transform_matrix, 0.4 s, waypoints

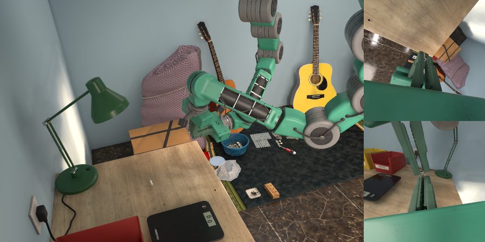R 356 -146 1050, 100 2 0, 2 -93 38, 3. L 348 -140 1066, 2 -38 -93, 19 -91 37, 6. Base. Camera 757 773 1721, -32 -79 -52, -90 43 -9
right matrix: -0.007 0.023 1.000 0.356 0.375 -0.927 0.024 -0.146 0.927 0.375 -0.002 1.050; gripper: 0.003
left matrix: 0.981 0.194 0.024 0.348 0.189 -0.907 -0.376 -0.140 -0.051 0.374 -0.926 1.066; gripper: 0.006
base: 0.000 0.000 0.000

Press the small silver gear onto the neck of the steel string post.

right matrix: -0.020 0.024 1.000 0.357 0.375 -0.927 0.030 -0.143 0.927 0.375 0.009 1.055; gripper: 0.000
left matrix: 0.981 0.195 0.023 0.347 0.189 -0.908 -0.375 -0.143 -0.052 0.372 -0.927 1.058; gripper: 0.008
